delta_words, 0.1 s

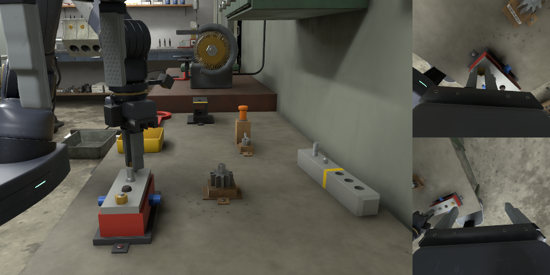R -114 40 316, 0 100 0, -26 0 -97, 110. L -140 229 616, 0 100 0, 66 0 -75, 16. Camera 313, 0 28 96, 100 1 0

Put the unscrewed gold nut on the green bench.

R right 0 tipaway 0 L left 1 ccw 30 close 16
